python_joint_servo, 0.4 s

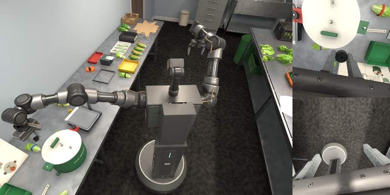R joints 144 10 -146 65 -84 63 120, 563 -282 365, 0 0 -100, 0 -100 0, 110. L joints 28 130 -122 36 -50 87 88, -207 811 304, 1 0 -100, -93 37 0, 29. Torso joints 637. Base. Camera -697 226 1146, 68 -5 -73, -5 -100 2
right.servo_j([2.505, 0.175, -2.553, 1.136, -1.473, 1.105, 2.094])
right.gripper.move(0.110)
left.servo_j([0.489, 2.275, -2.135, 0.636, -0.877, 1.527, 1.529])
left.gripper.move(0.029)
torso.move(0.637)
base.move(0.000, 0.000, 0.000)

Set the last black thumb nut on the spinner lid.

right.servo_j([2.497, 0.171, -2.566, 1.123, -1.471, 1.113, 2.084])
left.servo_j([0.471, 2.279, -2.111, 0.650, -0.897, 1.515, 1.522])
left.gripper.move(0.000)
base.move(-0.037, -0.001, 0.059)
